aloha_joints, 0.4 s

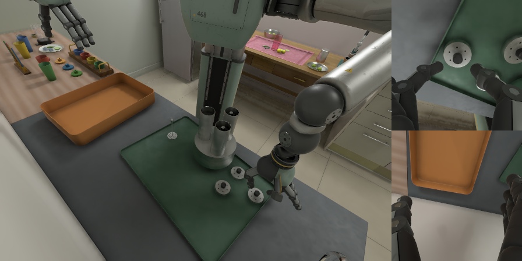R joints -14 132 19 117 -70 36 46, 436 -388 337, 0 0 -100, 0 100 0, 126, tips 0 -75 145, 23 74 147, 0 74 147, -23 74 147. L joints 101 48 -124 98 -63 4 -131, 521 312 63, 0 -1 -100, 0 -100 1, 38, tips 0 29 145, 23 -102 129, 0 -27 147, -23 -95 135. Torso joints 709. Base. Camera 852 187 560, -67 -21 -71, -36 93 7
[1.759, 0.833, -2.170, 1.716, -1.093, 0.067, -2.283, 0.30, 0.000, 0.029, 0.145, 0.023, -0.102, 0.129, 0.000, -0.027, 0.147, -0.023, -0.095, 0.135, -0.244, 2.303, 0.336, 2.036, -1.214, 0.623, 0.800, 1.00, 0.000, -0.075, 0.145, 0.023, 0.074, 0.147, 0.000, 0.074, 0.147, -0.023, 0.074, 0.147, 0.709, 0.000, 0.000, 0.000]

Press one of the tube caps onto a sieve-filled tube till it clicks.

[1.759, 0.829, -2.168, 1.714, -1.093, 0.068, -2.280, 0.30, 0.000, 0.029, 0.145, 0.023, -0.102, 0.130, 0.000, -0.027, 0.147, -0.023, -0.099, 0.132, -0.245, 2.303, 0.336, 2.035, -1.214, 0.624, 0.800, 1.00, 0.000, -0.075, 0.145, 0.023, 0.074, 0.147, 0.000, 0.074, 0.147, -0.023, 0.074, 0.147, 0.709, 0.000, 0.000, 0.000]
